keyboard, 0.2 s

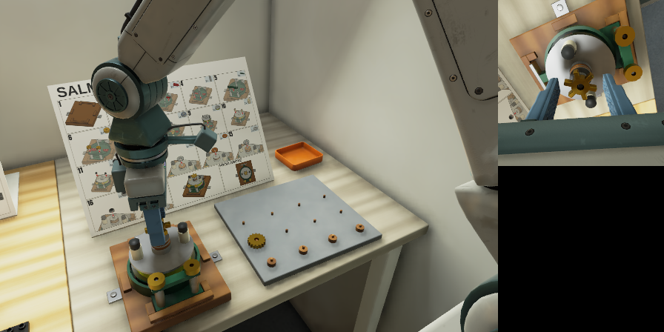R -145 367 413, 0 100 0, 20 0 -98, 53. Base. Camera 1268, 0 53 85, 100 1 0

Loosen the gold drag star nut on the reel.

> e24
